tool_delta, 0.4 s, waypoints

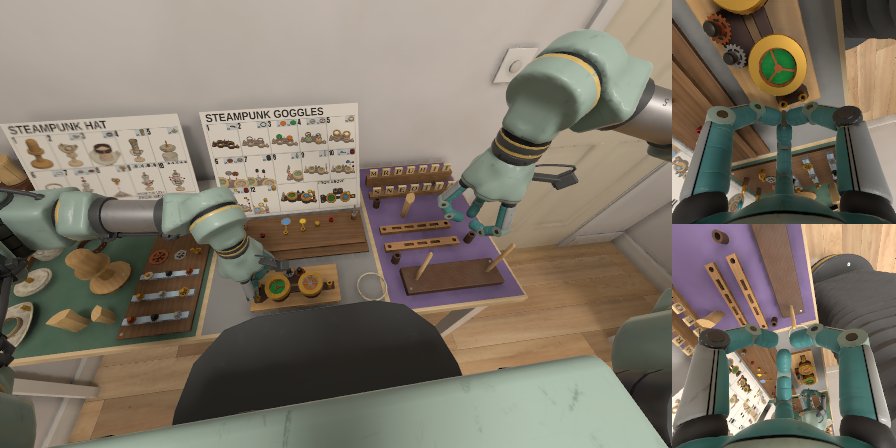R 242 353 281, 0 100 0, -64 0 -76, 16, tips 0 -16 132, 14 8 132, -14 8 133. L -188 527 241, 0 100 0, 26 0 -97, 6, tips 0 11 132, 10 -6 132, -9 -5 133. Base. Head -8 52. Camera 1387, 0 79 61, 100 0 0

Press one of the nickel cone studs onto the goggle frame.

R500500500500500500499t500500500i500500500m500500500 L499499520500500500497t500485488i481513483m521510480 B500500500
